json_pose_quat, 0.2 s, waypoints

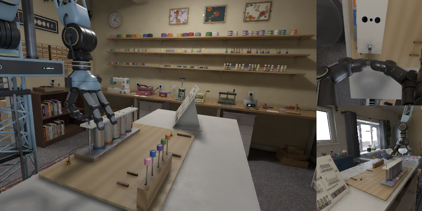R 546 29 179, 1 -1 -100, 100 8 1, 7, tips 0 -18 158, 30 109 170, 0 12 160, -30 101 174. Base. Camera 1042 -390 369, -42 88 -21, 90 44 5
{"arm": {"position": [0.546, 0.029, 0.179], "rotation": [0.006, 0.677, 0.736, 0.002], "gripper": 0.007, "thumb": [0.000, -0.018, 0.158], "index": [0.030, 0.109, 0.170], "middle": [0.000, 0.012, 0.160], "ring": [-0.030, 0.101, 0.174]}, "base": [0.000, 0.000, 0.000]}

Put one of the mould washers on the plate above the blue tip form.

{"arm": {"position": [0.548, 0.048, 0.189], "rotation": [0.004, 0.677, 0.736, 0.001], "gripper": 0.000, "thumb": [0.000, -0.014, 0.157], "middle": [0.000, 0.008, 0.158], "ring": [-0.030, 0.100, 0.174]}}
